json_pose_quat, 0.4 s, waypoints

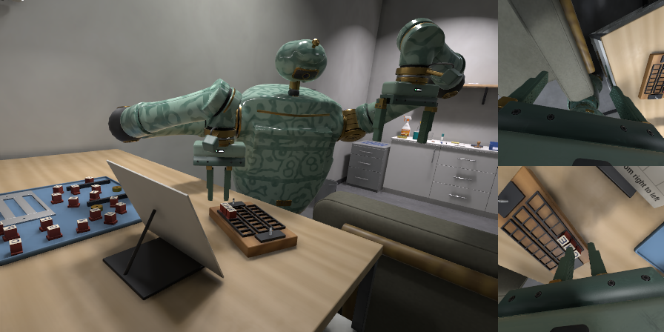R 477 -273 78, 0 1 -100, -7 -100 -1, 25. L 512 142 231, 0 0 -100, 0 -100 0, 110. Base. Camera 1079 -331 301, -95 20 -24, 19 98 6
{"right": {"position": [0.477, -0.273, 0.078], "rotation": [0.006, -0.999, 0.036, 0.000], "gripper": 0.025}, "left": {"position": [0.512, 0.142, 0.231], "rotation": [0.000, 1.000, 0.000, -0.001], "gripper": 0.110}, "base": [0.000, 0.000, 0.000]}

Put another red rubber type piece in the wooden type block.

{"right": {"position": [0.434, -0.340, 0.077], "rotation": [0.003, -0.904, 0.427, 0.000]}, "base": [0.000, 0.000, 0.001]}
